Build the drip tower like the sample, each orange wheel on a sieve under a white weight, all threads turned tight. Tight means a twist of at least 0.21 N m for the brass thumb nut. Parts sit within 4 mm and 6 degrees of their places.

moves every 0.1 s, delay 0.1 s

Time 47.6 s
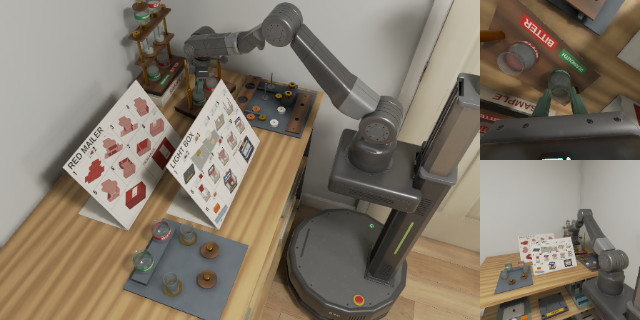C549 R459766575483599496521500402034e533663527

hold
hold
hold
R501493499
R501485499
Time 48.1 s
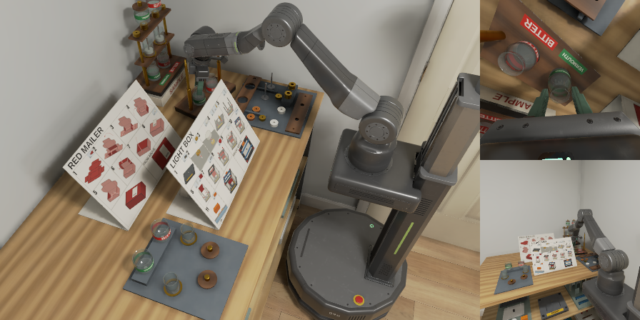C549 R459765575483599496521500402044e533663527

R504477500
R511473502500501500500
R527476507500507498500
R543485512500514496526
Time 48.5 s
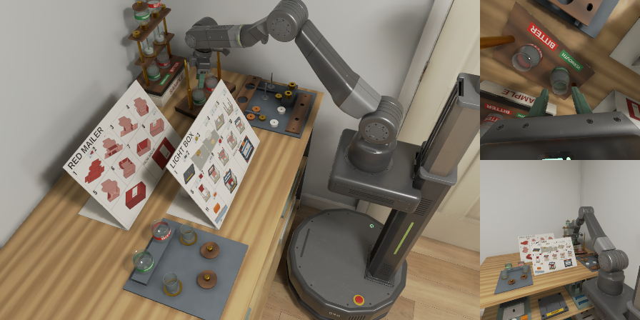C549 R462756576484599497519500402044e537658526

R552495515500518495500
R555503516500520494500
R555510516500521493500
R554514514499521493500
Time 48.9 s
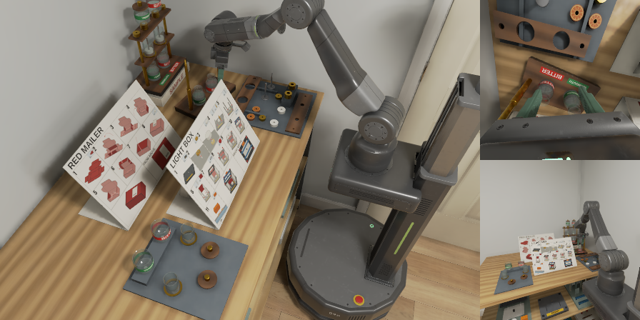C549 R485755583491600500491499400070e547649527

R549520513499518494500
R541526510499515495500
R528530507500509497500
R517530504
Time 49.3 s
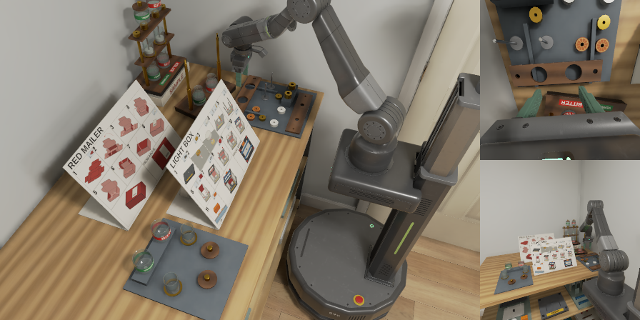C549 R504765588499600500465499406070e552648532

R509523501
R504516499
R501507499
hold
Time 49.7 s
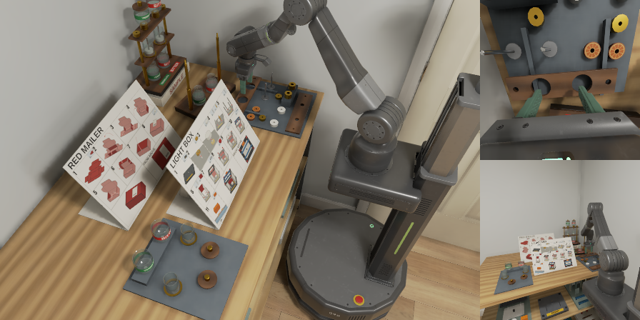C549 R508775589500600500465500406070e550652536

hold
R501503498500500499500
R501508498
R500513498
R500514498
